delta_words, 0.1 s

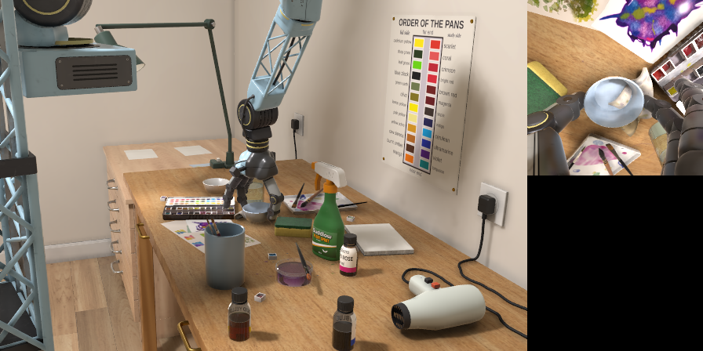R -10 531 1520, 1 99 11, -72 -7 69, 77, tips 0 -52 176, 30 94 176, 0 48 178, -30 98 175. Base. Camera 566, 0 27 96, 100 -1 0

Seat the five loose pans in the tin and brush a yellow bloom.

R up 5 open 8t500494500i500505497m500506500r500505497 B500500500
